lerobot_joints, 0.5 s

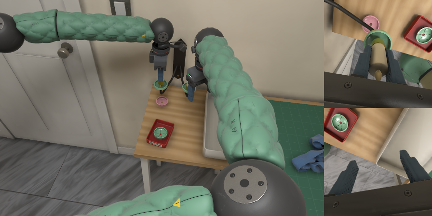R joints -39 125 35 95 115 -79 -29, 774 -513 249, 0 0 -100, 80 -60 0, 74. L joints 109 -12 -111 52 -60 82 167, 863 -323 196, 0 0 -100, -95 -31 0, 24. Torso joints 560. Camera 164 -612 852, 61 25 -75, 38 -93 0
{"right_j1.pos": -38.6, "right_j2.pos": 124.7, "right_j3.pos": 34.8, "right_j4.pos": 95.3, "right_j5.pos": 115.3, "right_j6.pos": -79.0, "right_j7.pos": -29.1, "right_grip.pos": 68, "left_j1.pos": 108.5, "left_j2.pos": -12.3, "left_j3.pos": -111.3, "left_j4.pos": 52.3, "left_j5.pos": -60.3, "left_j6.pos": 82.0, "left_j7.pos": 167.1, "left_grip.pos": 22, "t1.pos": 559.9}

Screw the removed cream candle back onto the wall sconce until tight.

{"right_j1.pos": -38.7, "right_j2.pos": 124.8, "right_j3.pos": 34.9, "right_j4.pos": 95.2, "right_j5.pos": 115.3, "right_j6.pos": -78.9, "right_j7.pos": -29.1, "right_grip.pos": 68, "left_j1.pos": 108.5, "left_j2.pos": -12.2, "left_j3.pos": -111.3, "left_j4.pos": 52.2, "left_j5.pos": -60.3, "left_j6.pos": 82.1, "left_j7.pos": 167.0, "left_grip.pos": 17, "t1.pos": 559.9}
